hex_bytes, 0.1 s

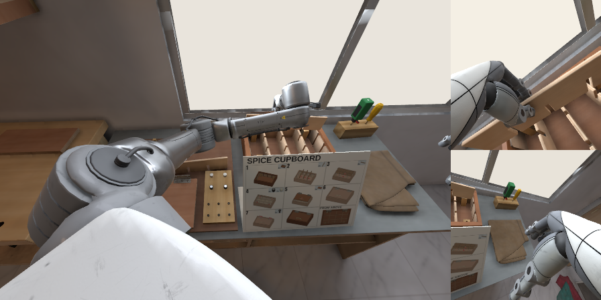R 474 295 234, 0 100 0, 66 0 76, 104, tips 9 -10 133, 25 112 135, 7 113 135, -11 113 131. L 243 497 637, 0 99 11, -4 11 -99, 2, tips 17 -40 134, 26 -58 136, 7 -58 135, -11 -46 60. Base. Head 41 48. Camera 701, 0 75 67, 100 0 0

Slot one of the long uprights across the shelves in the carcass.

8008008008008008000008008008008008008008008008008008008008307FF85C800800800FFF800800800800800800800800800800800800800800800800800
